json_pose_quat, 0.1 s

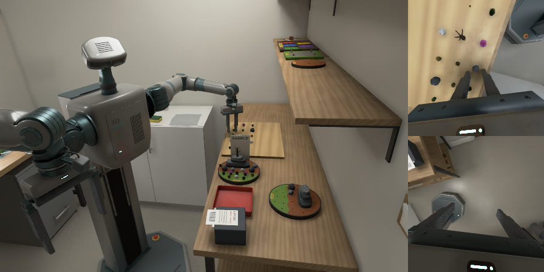R 434 -442 322, 0 0 -100, 0 -100 0, 128. L 233 696 52, 0 0 -100, -69 -73 0, 36. Base. Camera 975 -660 780, -52 73 -44, 83 55 -6
{"right": {"position": [0.434, -0.442, 0.322], "rotation": [0.000, -1.000, 0.000, 0.001], "gripper": 0.128}, "left": {"position": [0.233, 0.696, 0.052], "rotation": [0.002, 0.929, -0.369, -0.002], "gripper": 0.036}, "base": [0.000, 0.000, 0.000]}

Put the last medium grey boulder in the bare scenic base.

{"right": {"position": [0.433, -0.443, 0.322], "rotation": [0.001, -1.000, 0.000, 0.000]}, "left": {"position": [0.233, 0.695, 0.051], "rotation": [0.001, 0.930, -0.369, -0.002]}}
